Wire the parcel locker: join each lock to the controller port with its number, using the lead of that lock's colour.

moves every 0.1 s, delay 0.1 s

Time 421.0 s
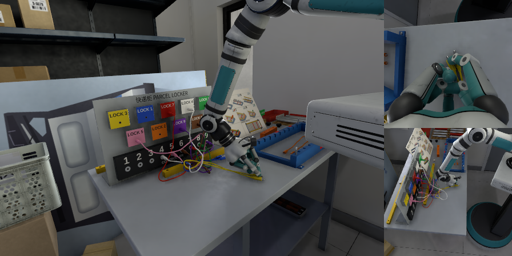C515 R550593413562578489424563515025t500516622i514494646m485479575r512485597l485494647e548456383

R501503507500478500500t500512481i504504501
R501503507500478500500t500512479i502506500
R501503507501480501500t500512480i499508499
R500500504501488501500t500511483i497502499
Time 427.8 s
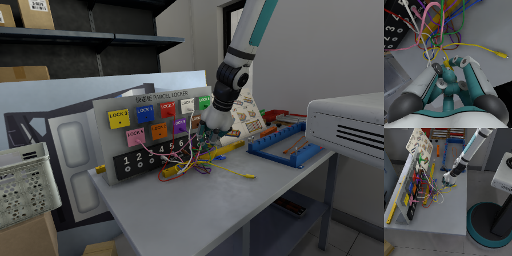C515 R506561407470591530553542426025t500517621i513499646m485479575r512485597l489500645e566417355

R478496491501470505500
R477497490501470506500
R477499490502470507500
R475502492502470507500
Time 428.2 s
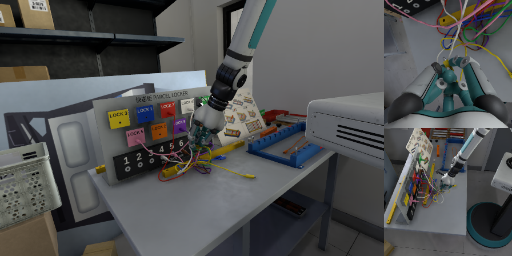C515 R495560401453587512577547458025t500516622i513499646m485479575r512485597l489500645e566418359

R473505495503470507500
R471510500503470508500
R470515507504471510500
R470521515505473511500
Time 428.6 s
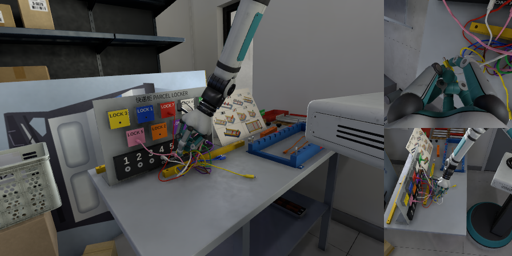C515 R481563399442581491582558498025t500517621i513499646m485479575r512485597l489500645e561426366

R470524520505476510500
R465520514503486506500
R462513506500496503500
R468507503498504502500
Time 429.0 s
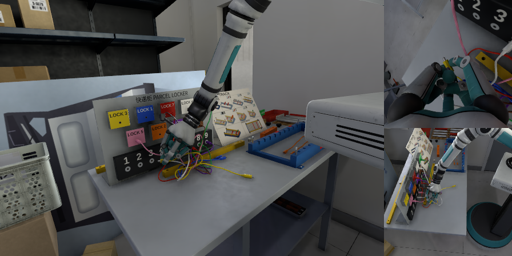C515 R466573405438575477571566524025t500516621i513499646m485479575r512485597l489500645e552443377

R480505504497510501500
R494504506494517502500
R503504507491523503500
R507504507490527502500
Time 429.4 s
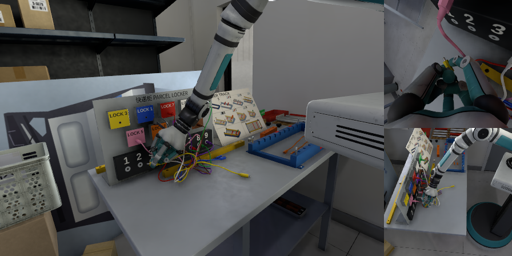C515 R459576408432572485573569500025t500516621i513499646m485479575r512485597l489500645e547449377

R508503506489528502500
R507503505489529502500
R506503505490529501500
R504504506490529501500
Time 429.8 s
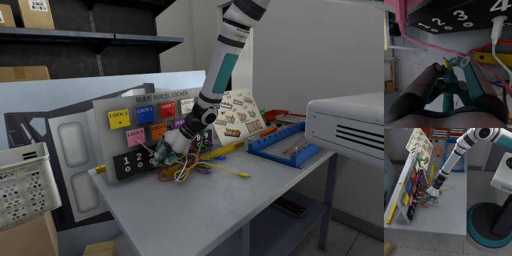C515 R461578411428570502564567463025t500516621i513499646m485479575r512485597l489500645e547447376

R503504507489529501500
R501504509489529502500
R498504512491527502500
R495506514494518502500
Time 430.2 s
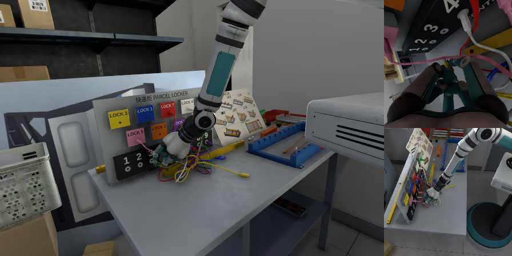C515 R461580415432571521539559429025t500516621i513499646m485479575r512485597l489500645e545447372

R493506516497509501500
R496503511
hold
hold
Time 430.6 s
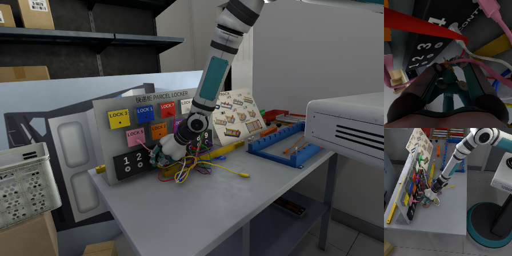C515 R459583421435571526529555422025t500517621i513499646m485479575r512485597l489500645e542451372

hold
R500498500
hold
R499500502
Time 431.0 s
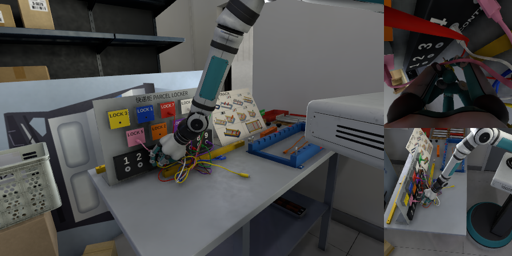C515 R458582421435571526529556422025t500516622i513498646m485479575r512485597l489500645e542451372

R496501507
R494502510
R493502511500501500500
R494501509
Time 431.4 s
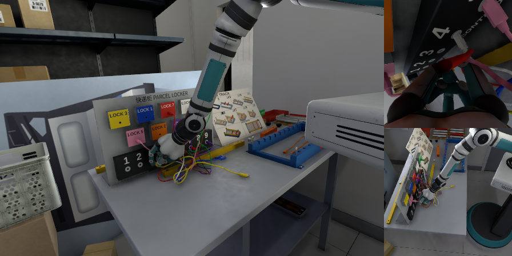C515 R455584425435571527529556422025t500517621i513498646m485479575r512485597l489501645e542454374

R497499506
R499499503
R498499504
R499499503
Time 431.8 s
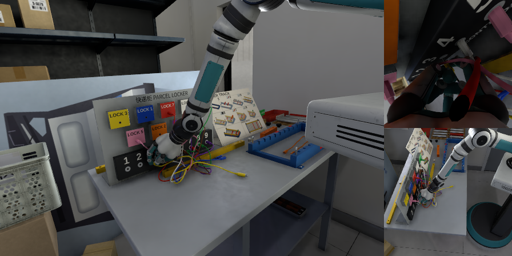C515 R454583427435571527529556422025t500516621i512499646m485479575r512485597l489501645e541455374

R500499502t500511483l516499491
Ri485500491
Rl516498491
hold
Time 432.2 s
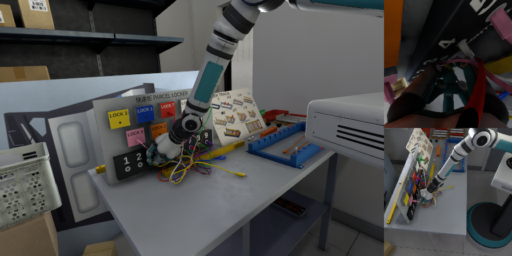C515 R453583427436571527529556422025t500516622i512500646m485479575r512485597l489502645e541455374

R501499500
R503500498
R504500498
R504501499
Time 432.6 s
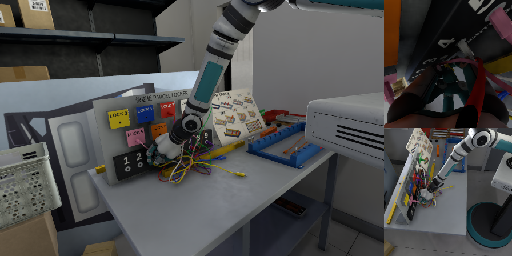C515 R454584427435571527529556422025t500517621i512499646m485479575r512485597l489502645e541455374

hold
R502501501
R501501502
R500500503
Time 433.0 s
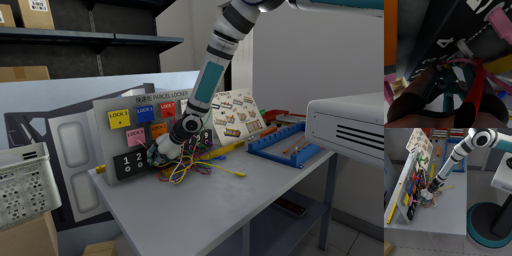C515 R454584427435571527529556422025t500516622i511498646m485479575r512485597l488502645e541455374

R500500503
hold
hold
R499500502
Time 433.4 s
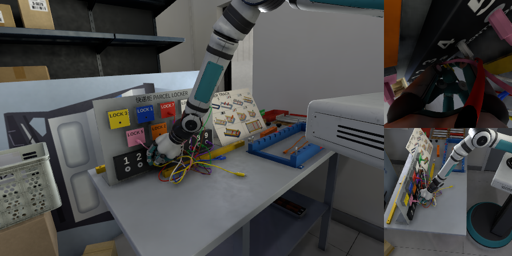C515 R454584427436571528529556422025t500517621i511499645m485479575r512485597l488503645e541455374

R498500502
R498499503
R498498503
R501498504
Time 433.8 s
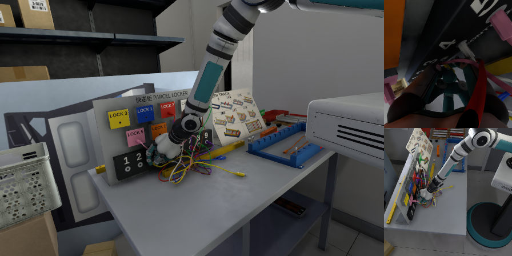C515 R453583427436572527529556422025t500516622i511501645m485479575r512485597l488504644e541456374

R503499505
R503500505
R501501505
R501499505
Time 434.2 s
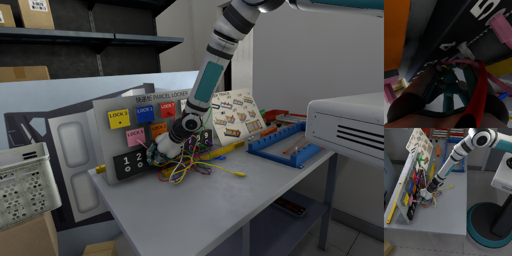C515 R454583428436572527529556422025t500517621i510501645m485479575r512485597l488506644e541455375

R501498505
R501500505t500511481
R501502504t500512480l517492492
hold
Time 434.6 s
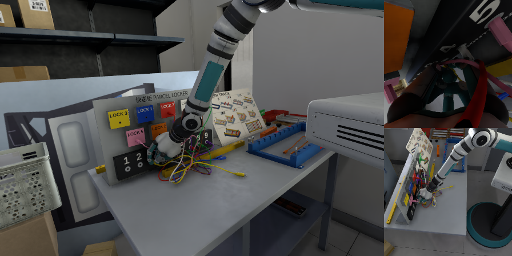C515 R454583428436572527529556422025t500516621i509501644m485479575r512485597l488507644e542455375

Rt500511483i488500493
R500501504
R500500504
hold
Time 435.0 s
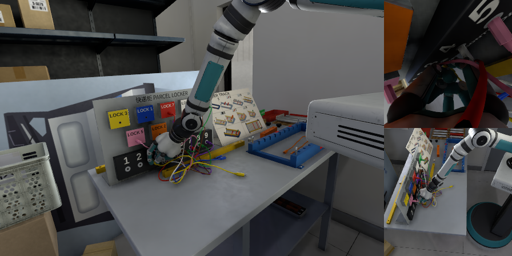C515 R454583428436572527529556422025t500517622i509500644m485479575r512485597l487507644e541456375

hold
R501500500
R503500497
R503501495
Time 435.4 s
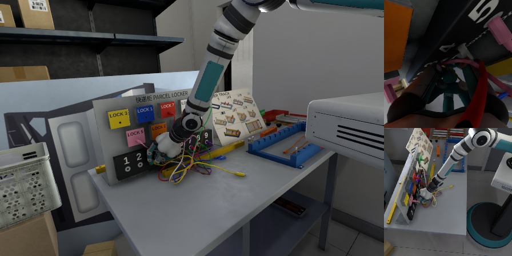C515 R454583428436572527529556422025t500517621i510499645m485479575r512485597l488506644e542455375

R503501494
R504501492
R505501491
R503500494t500511481l516497491
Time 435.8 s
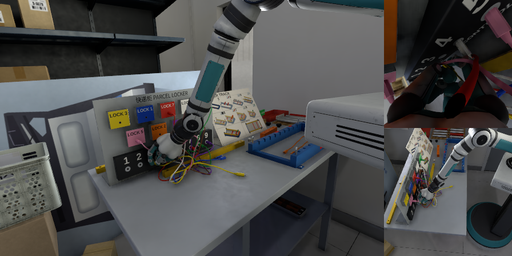C515 R455584426435571527529556422025t500516622i511496646m485479575r512485597l489503645e542454374

R501498497t500512479i485505491
Rt500512480i485504491
Rt500511483
Rl516498491
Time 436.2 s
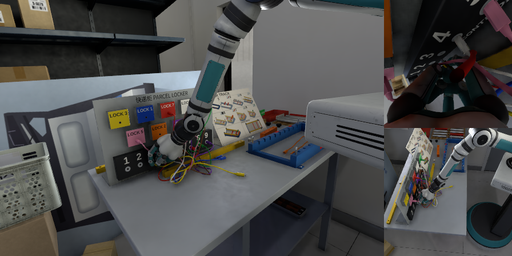C515 R455584425435571527529556422025t500517621i511496646m485479575r512485597l489502645e541454374

hold
R502499502
R503500505
R502501506
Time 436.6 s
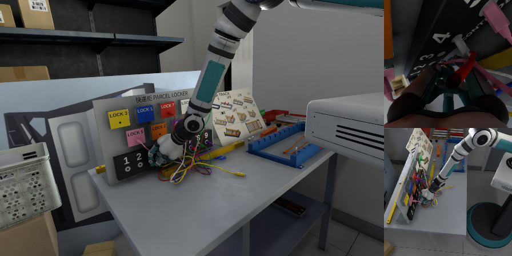C515 R456584426435571527529556422025t500516623i511496646m485479575r512485597l489502645e542454374

R500500506
R498500506
R498500506i486501492l517496491
R498500506i486499492
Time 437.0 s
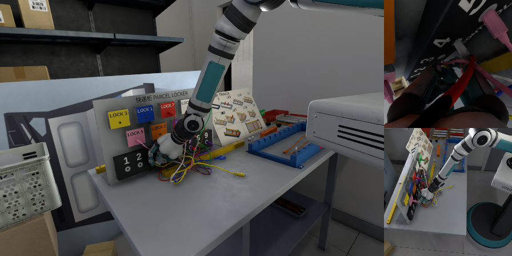C515 R455584427436571528529556422025t500517621i510500645m485479575r512485597l488504645e542455375

Ri487498492l518496490
Rt500511481l519496490
Rt500512480l520497489
hold
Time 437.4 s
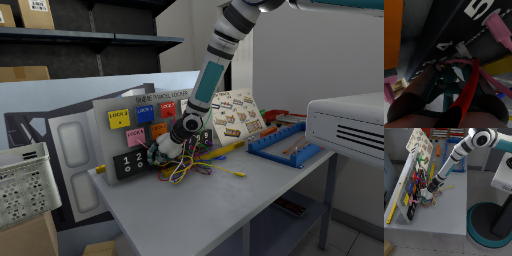C515 R454583428436571528529556422025t500516621i509496645m485479575r512485597l487504645e541455375

hold
hold
hold
R501500502
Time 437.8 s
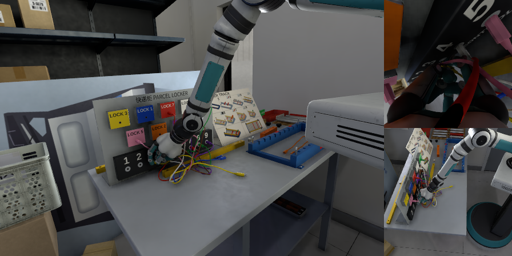C515 R454584428436571528529556422025t500517622i508492645m485479575r512485597l488505645e542455375

R500499502
R500498502
R500498501
R499498500t500511483l516495492
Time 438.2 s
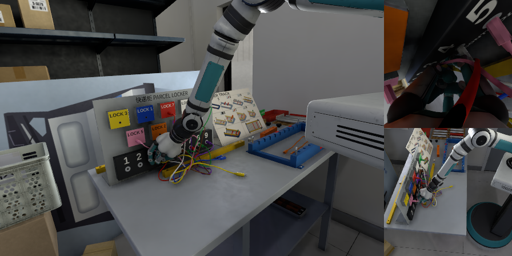C515 R454583429435571527529556422025t500517621i509491645m485479575r512485597l491506643e542455375

R497499498l515494492
R497500498
R498500500l514494493
R501499503t500511481i487506491
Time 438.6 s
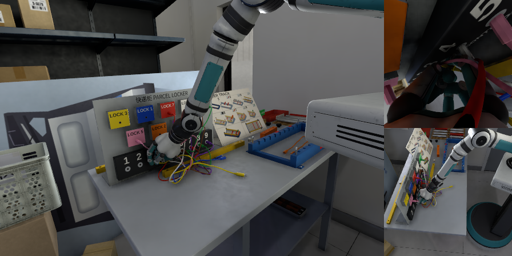C515 R453583428435571527529556422025t500516623i510492645m485479575r512485597l491506643e541456375

R502499506
R502500505
R502502504
R501503503
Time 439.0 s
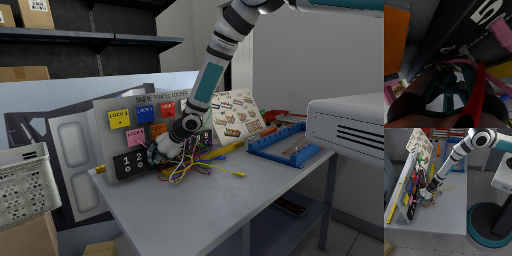C515 R453583429435571527529556423025t500517621i508493644m485479575r512485597l490508643e541456375

R501502503
R501501503i490505493
R501500503t500511481
Rt500512479
Rt500512480
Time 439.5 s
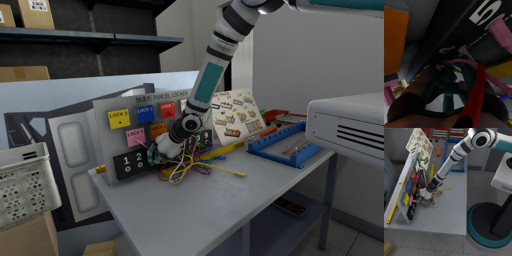C515 R453584429436572527529556423025t500516621i507493644m485479575r512485597l490509643e541456375

Rt500511483
hold
Ri506498500l497496500
Ri508497500l492497501
Rt500511481l492497501
R502500502t500512479i509499500l493495500
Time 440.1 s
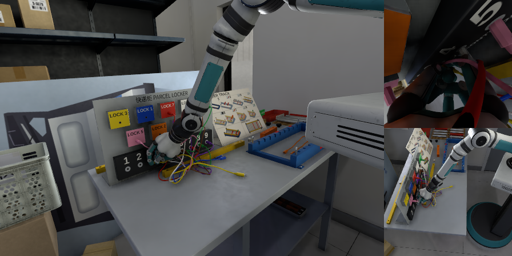C515 R453583429436571527529556423025t500516622i507493642m485479575r512485597l487509642e541456375

Ri509500500l493494500
Rt500511483i510500501l492494500
Ri514500505l492495502
Ri519499509l494498504
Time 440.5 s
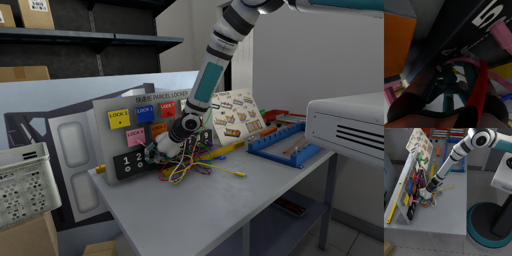C515 R453583429435571527529556423025t500517621i508492638m485479575r512485597l479504642e541456375

R503502501499500501500i519500509l501502502
Rt500511481i519500508l505504500
Rt500512479i519500508
hold
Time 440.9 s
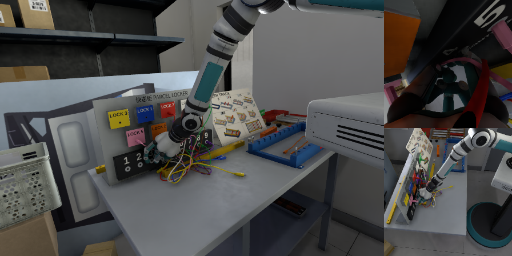C515 R453583429435571527529557423025t500516622i510493639m485479575r512485597l476504645e542456375

Rt500511483i519499508
Rt500508488i510501500l505490502
Rt500511482i511502500
Ri513502502
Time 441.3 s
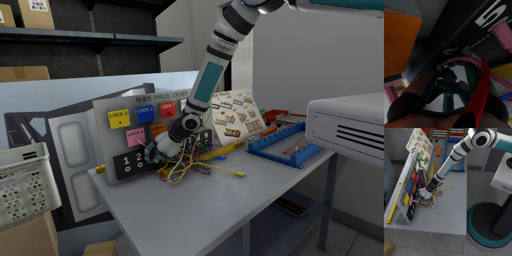C515 R453583429435571527529557423025t500516622i510494638m485479575r512485597l481500646e542456375

Rt500512480i518502507l503496501
Ri519503508l503494501
Ri520503508l504491501
Rt500511483i520504508l504488501
Ri521505507l503486501
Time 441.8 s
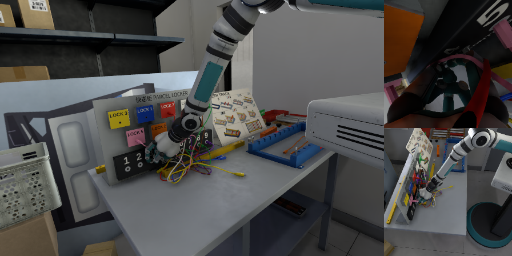C515 R453582429435571527530557423025t500517621i512493638m485479575r512485597l486497646e541456375

Ri521506507l501486501
Ri522506507l498485501
Rt500511481i522507507l495485501
Rt500512479l494485501
Ri522507506l492486502
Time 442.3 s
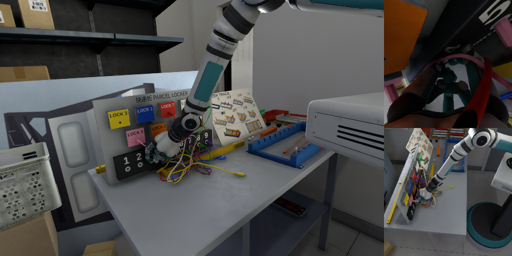C515 R453582429435571527530557423025t500516622i515493641m485479575r512485597l487495645e541456375

R505503502
R508497491
R513491478
R522488468t500511482i497497497l500510501
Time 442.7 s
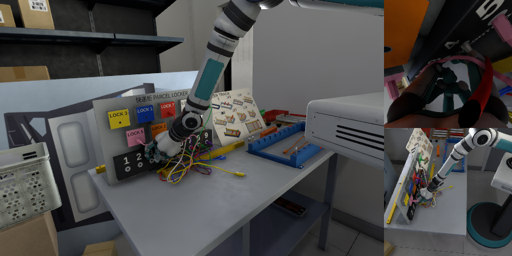C515 R454581426435571527530556423025t500517622i523496645m485479575r512485597l483484646e542454374

R529486465t500511481i486491494l503513500
R527487471t500512479i485495497l504510499
R522492480i493502501m502503515
R512497490t500511483i497505502
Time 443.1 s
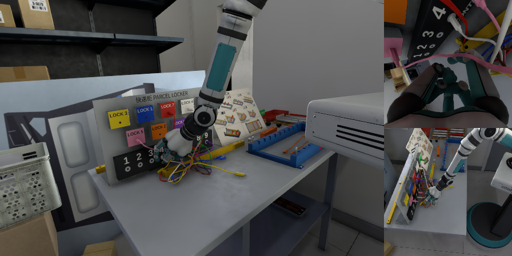C515 R466576414435571527528556422025t500517621i515491642m485479575r512485597l484495647e545442369

R504499496i499504502
Ri501501503
hold
Rt500511480
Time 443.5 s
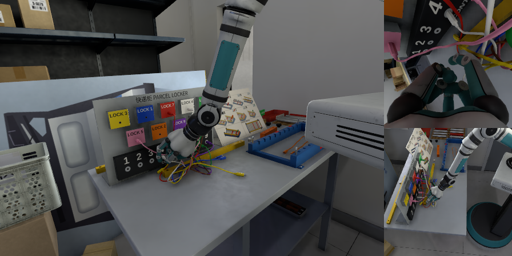C515 R467576412435571527529556422025t500516622i516495646m485479575r512485597l484495647e546440368

Rt500512479
R502498501500501500500
R502498502500501499500t500511483
hold
R502499500
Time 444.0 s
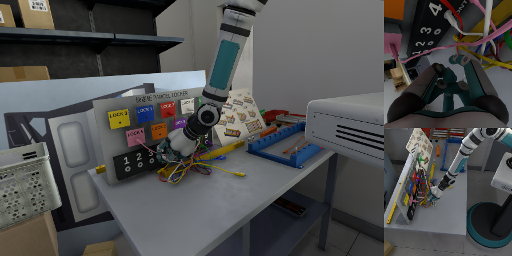C515 R468576413435571527528556422025t500517621i516494647m485479575r512485597l484495647e546440368

hold
Rt500511481
R503501501502499499500t500512479
R508506505504496495500
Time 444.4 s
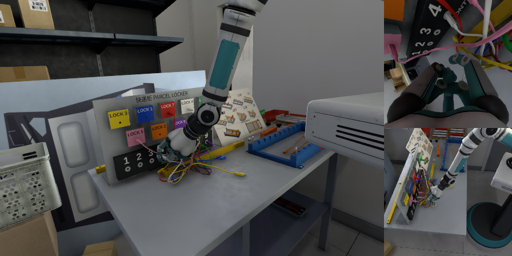C515 R468576413436572527529555422025t500516622i516494647m485479575r512485597l484495647e547440368

R511511508506492491500t500511483
R510514510509487489500
R508517509510485488500
R505520506508487489500t500511482
